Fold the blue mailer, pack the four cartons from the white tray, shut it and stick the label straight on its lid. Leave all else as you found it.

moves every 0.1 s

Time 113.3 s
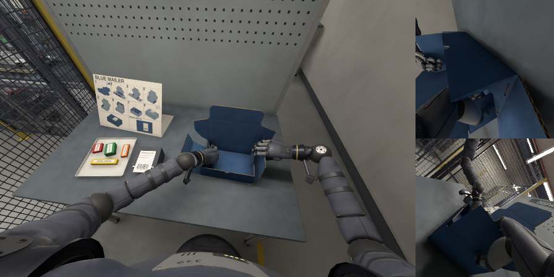C550 R561641342455583534414450509040t517522624i520575625m504579625r488579622l473580609e603616251 L503661360500558582402483512000t516460623i518447626m503452624r488455620l472452609e417617280 E504551

R530480493489508502500t499508499i500493500m500493500r500491500l500491501
R532483493488508502500t498491501i501506501m500501501r500502500l500502500
R531487494489508502500
R519494497493505501500
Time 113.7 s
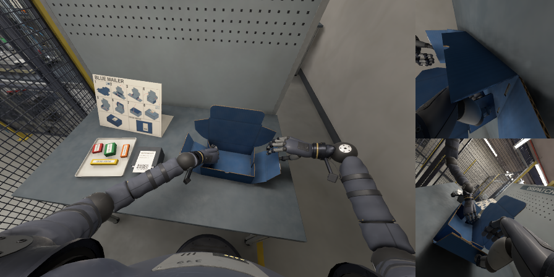C550 R574634339457586526417451527047t515516624i521578626m504578626r488579622l473580609e611611246 L504661360500558582402483512000t516460623i518447626m503452624r488455620l472452609e417617280 E504551

R505500501 L499510500
hold
R501501502 L500501502500500500500
hold
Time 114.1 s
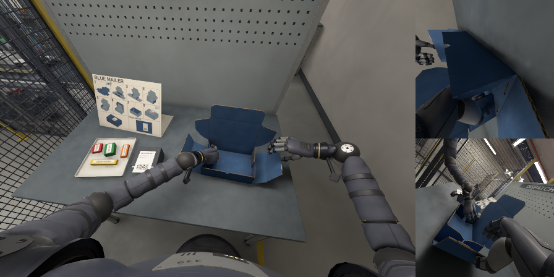C551 R574634338457587525417451528050t515514625i521579626m504579626r488580622l473581609e612611246 L503661360500558581402483512000t516460623i518447626m503451624r488454620l472452609e416617280 E504551

hold
Lt503474488m502507496r501502499
hold
hold
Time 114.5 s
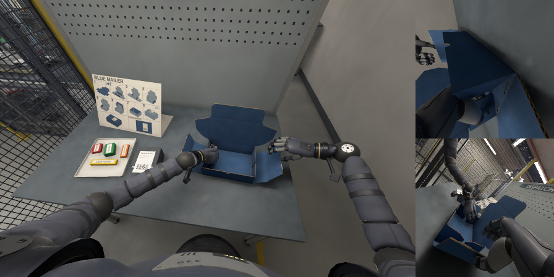C551 R574634338457587525417451528050t515514625i521579626m504579626r488580622l473581609e612611246 L503661360501558581402483513000t517459623i518447626m505450625r488454620l472452609e416617280 E504551

R513493498498503500500
R526486496497505501500
R529488495495506501500
R524493495493505501500
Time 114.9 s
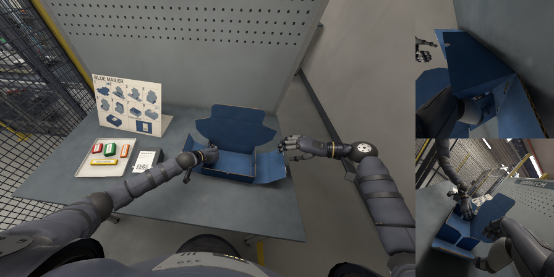C551 R584629336458588523420452537050t515514625i521579626m504579626r488580622l473581609e615607243 L503661360501558582402483513000t517460623i518447626m505450625r489454620l472452609e416617280 E504551

R513497497495503500500
R504500500
hold
R500500501
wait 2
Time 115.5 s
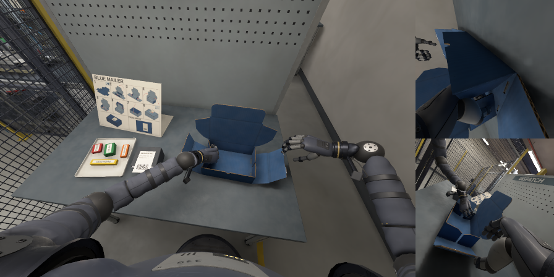C551 R586628336458588521421453539050t515514625i521579626m504579626r488580622l473581609e617606242 L503661360501558581402483513000t517459623i518447626m505450625r489454620l472452609e416617280 E504551

R499500500
Lm499508495r500501499
R500500500
hold
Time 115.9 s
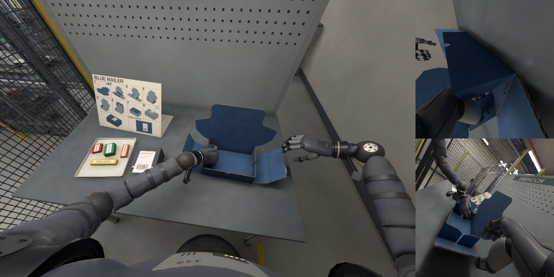C551 R586628335458588521421453539050t515514625i521579626m504579626r488580622l473581609e617606242 L503661360501558581402483513000t516459623i518447626m503451624r488454620l472452609e416617280 E504551

hold
R507503499500500502500t500506500i500495500m500495500r500496500l499495500
R514507497501500503500t500513500i500487500m500488500r500488500l499487500
R520510495502500503500t500513500i500487500m500487500r500488500l500487500
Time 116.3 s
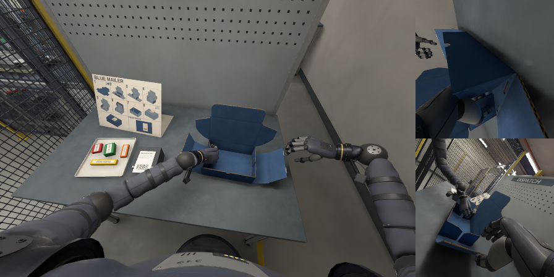C551 R590630334456587522422451539034t515522625i521571626m504571626r487572622l472573609e617606242 L504661360501558581402483513000t516459623i518447626m503451624r488454620l472452609e416617280 E504551

R523513494502501504500t500510500i500493500m500494500r500489500l500494500
R521520495502501504500t500504500i500496500m500495500l500496500
R515528497501500503500t500501499i500496499m500498499
R505532499500500502500t501506498i499494498m500496499l500498500
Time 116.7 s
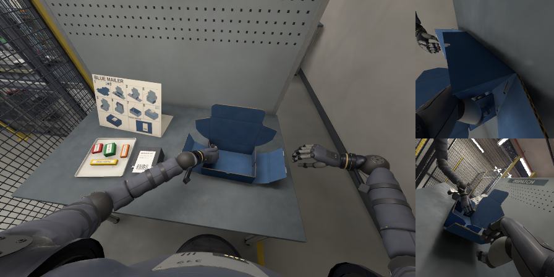C551 R598640333451584525425445538021t515529624i521564625m504565625r488565622l472567609e615608242 L503661360501558581402483513000t516459623i518447626m503451624r488454620l472452609e416617280 E504551

R496534501t500501500i500499500m500499500
R490535502
R489533503
R488528503i500501500
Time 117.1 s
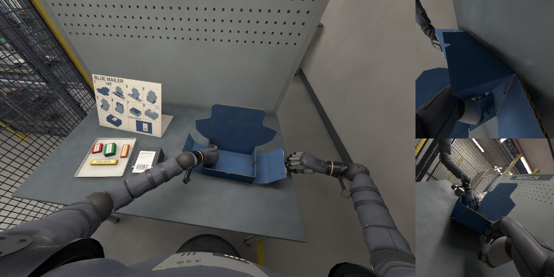C551 R594655333451584524426445538020t515530624i521564626m504564626r488565622l472567609e610612244 L503661360501558581402483513000t516459623i518447626m503451624r488454620l472452609e416617280 E504551

R488523503
R490517502
R493512502
R496507501
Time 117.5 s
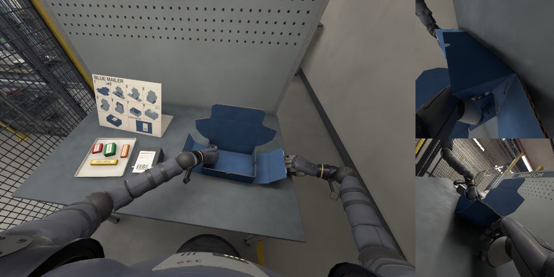C551 R590661334451584524426445538020t515529624i521564626m504564626r488565622l472567609e606615246 L503661360501558581402483513000t516459623i518447626m503451624r488454620l472452609e416617280 E504551

hold
hold
R496494502t500496500i500504500m500504500r500504500l500504500
R491488503501500500500t500488500i500512500m500512500r500512500l500512500
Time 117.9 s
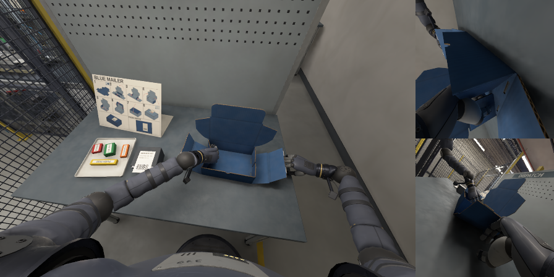C551 R588660334451584525425445538024t515528625i521566626m504566626r488567622l472569609e606615246 L503661360501558581402483513000t516459623i518447626m503451624r488454620l472452609e416617280 E504551

R489485502503499501500t500480500i500519500m500514500r500520500l500516500e502499494
R488484502505498503500t500484500m500515500l501513500 Lt501474487i501520491m502507496r500501500
R487482504507496503500m500510500
R486481505508495503500l500503500
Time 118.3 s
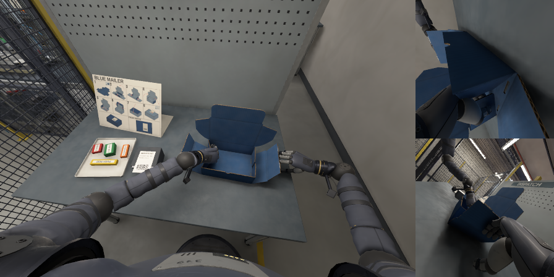C551 R583652336447580529426440530058t515510625i521583626m504583626r487585622l473584609e606616244 L503661360501558582402483513000t517460623i522447626m505451624r488454620l472452609e416617280 E504551

R483480506509495502500l499503500
R480481507510496500500
R477483508509496499500m500501500l500501500
R474485509509495498500
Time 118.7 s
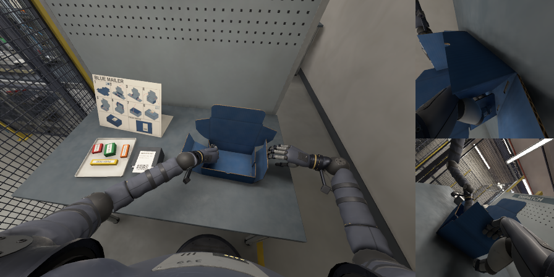C551 R573644339445575537424437516059t515509625i521583626m504584626r487585622l472587609e603617245 L503661360501558582402484512000t518460623i522447626m505451624r488454620l472452609e416617280 E504551

R472490511509494497500i500501500
R470496513508494497500
R471503513508494495500i500502500 L501504500
R474510513507495493500
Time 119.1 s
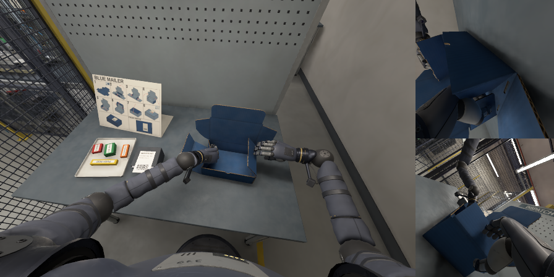C551 R561643344447574541419442501060t515509625i521584626m504584626r487585622l473587609e599619250 L504661360501558582402484512000t518460623i522447626m505451624r488454620l472452609e416617280 E504551

R478517512506496492500
R483521510505497491500i499501500
R491515506502498494500 Lr500502499
hold
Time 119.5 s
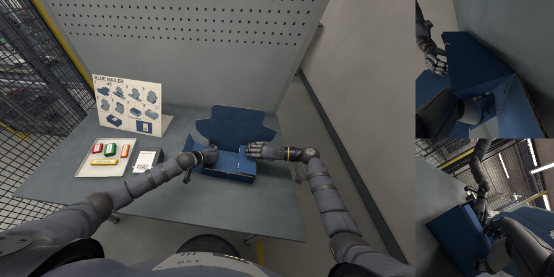C551 R555649348452577543414450494061t515509625i520586625m504584626r487585622l473587609e595620254 L504661360501558582402484512000t518460623i522447626m505451624r488455620l472452609e417617280 E504551

hold
Ri501499500
R500502500501500499500t500504500i501500500m500496500r500496500l500496500
R496507499503501496500m500495500r500495500l500495500
R492511497504503494500t500505500m500495500r500495500l500495500
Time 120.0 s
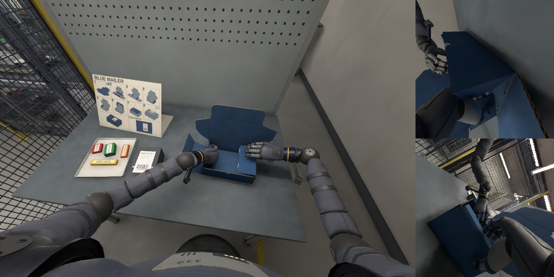C551 R554650347454577545413452494057t515512625i520586625m504581626r487582622l473583609e595620253 L504661360501558582402484512000t518460623i522447626m505451624r488455620l472452609e416617280 E504551

R493511498505504492500t500504500m500495500r500495500l500495500
R497510500505504491500t500499500m500495500r500495500l500495500
R499509502504504492500m500494500r500495500l500495500 Li497521490r501503499
R500509503503504493500t501506499i500496500m500499499r500499500l499500500
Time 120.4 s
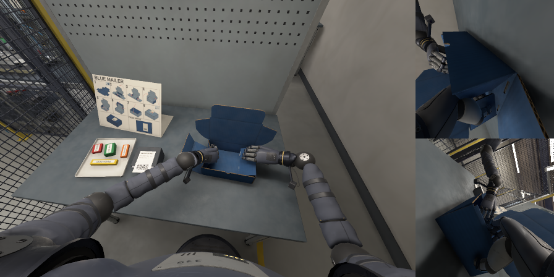C551 R553654347467578553407463496054t514512625i521586625m504576626r488576622l473577609e594622248 L503661360501558582402484512000t518460623i522447626m505451624r488455620l472452609e416617280 E504551

R501508503503504492500t501508499m500499499
R502507502503504492500t501508499i500495500m500499499r500500499l500501500
R502506502502504493500t501506500i500495500m500496500r500498500l500498500e504500493
R502506502501504494500i500495500
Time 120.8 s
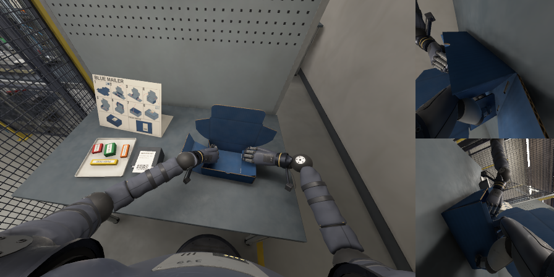C551 R554657348479579558403474500045t515519624i521583625m504575625r488575621l473578609e595622246 L504660360501558582402484512000t518460623i521447626m505451624r488455620l472452609e417617280 E504551

R502505502501504495500t501505500i500494500m500495500r500497500l500497500
R502504502500503496500t500507499i500494499m500495499r500497500l500497500
R502504501499503496500t500508499i500494499m500495499r500497500l500497500
R502503501499503496500t500509499i500494500m500495500r500497500l500496500
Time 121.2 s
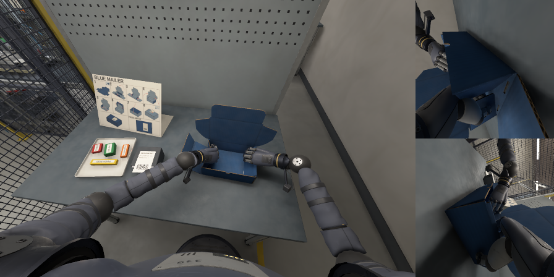C551 R555658348488580559402481505035t514524623i521577625m504570624r488572622l472574609e595622244 L504660360501558582402484512000t518460623i521447626m505451624r488455620l472452609e416617280 E504551

R503503501499503496500t501509499i500495500m500495500r500497500
R503503501499502497500t502509498i500494499m500494499r500497500l500497500
R503503500t502510498i500493499m500492498r500496500l500496500
R503503500500500499500t502509498i500493499m500492498r500496500
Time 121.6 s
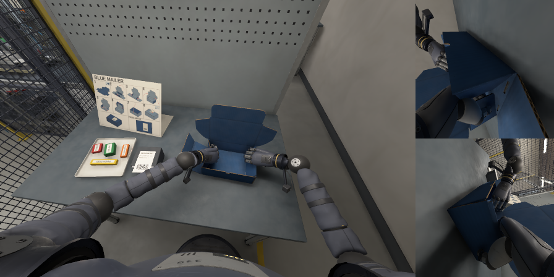C551 R556659348493581558401485508024t514530623i521571624m504567625r488568622l473570609e596622244 L504660360501558582402484512000t518460623i521447626m505451624r488455620l472452609e417617280 E504551

R503504500500499499500t502509498m500492498l500497500
R503504500500498498500t503510498i500493499m500491498r500497500l500497500
R503503500499498498500t503511497i500492498m500490497
Rt503512497i500491498r500498500
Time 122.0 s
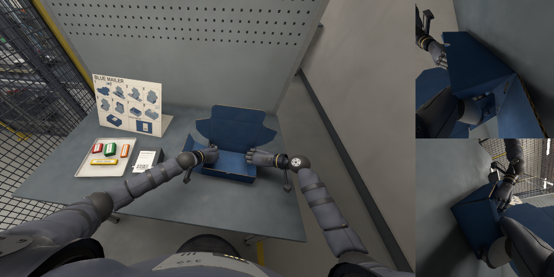C551 R557660348494581558401488506019t514533622i521569625m504565625r488564622l473566609e597621244 L504660360501558582402484512000t518460623i521447626m505451624r488455620l472452609e417617280 E504551

Rt503513496i499490498m501489496r500498500l500498500
Rt504514496
Rt504515495i500490497m501488496
Rt504516495i500489497r500499500l500499500
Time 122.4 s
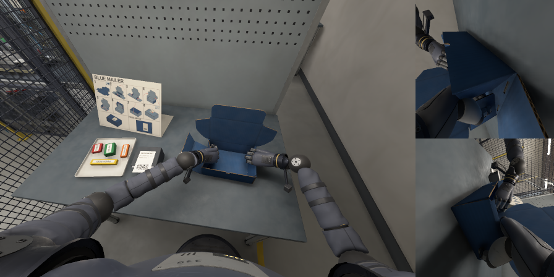C551 R557660348494581558401488506016t513534622i521567624m504564625r488563622l473564609e597621244 L504660360501558582402484512000t518460623i521447626m505451624r488455620l472452609e417617280 E504551

Rt505517494i500489497m500487496l500499500
Rt505518493i499488497r500498500 Li498522489r501504498
Rt505520493i499488497m500487495l500498500
Rt505521492i499487496m501486494r500498500
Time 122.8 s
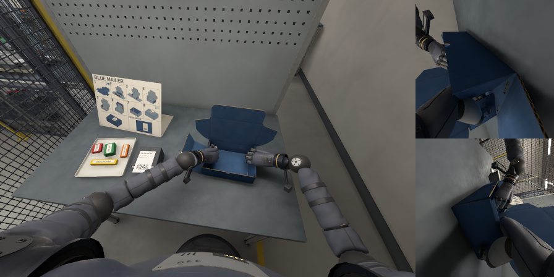C551 R557660348494581558401488506014t513535622i521566624m503563625r488561622l473563609e597621244 L504660360501558582402484513000t517460623i520447626m505451624r489456620l472452609e417617280 E504551

R501503501t506522492i500487496m501486494r500495498 Li499520491r500503498
R500504501500500501500t506523491i500486496m501485494l500499500
R500506501502500500500
R500508500505500499500 Li498521490r501504498
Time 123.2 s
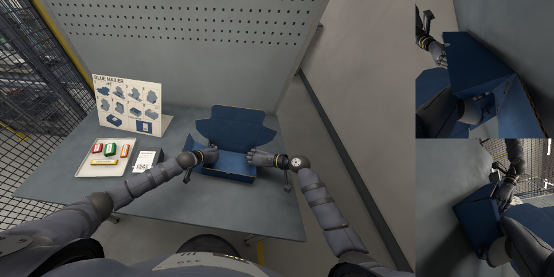C551 R557660348494580559401488506011t513536622i521563624m503561625r487560621l473562609e597622244 L504660360501558582402483513000t517460623i521447626m505451624r488456620l472452609e417617281 E504551

R500510500506500499500
R500513500507500499500t507523490
R501516500508499499500t505526489m501491496
R501519499509499499500
